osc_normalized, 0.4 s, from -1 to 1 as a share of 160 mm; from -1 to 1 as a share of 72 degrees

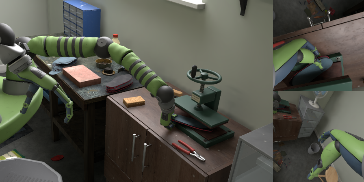R 448 -370 359, 0 0 -100, 100 0 0, 118, tips 15 -28 141, 23 110 144, 6 110 144. L 829 252 48, 40 80 -44, 21 39 90, 11, tips 14 -27 147, 21 -53 144, 5 -51 143. Camera 824 -1127 849, -13 89 -44, 98 17 7

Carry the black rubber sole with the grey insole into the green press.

[0.000, 0.000, 0.000, 0.000, 0.000, 0.000, -1.00, 0.000, 0.000, 0.000, 0.000, 0.000, 0.000, 0.000, 0.000, 0.000, -0.001, -0.009, -0.006, -0.070, 0.028, 0.000, 0.45, 0.005, 0.068, 0.000, 0.010, -0.050, 0.000, 0.006, -0.082, 0.002]
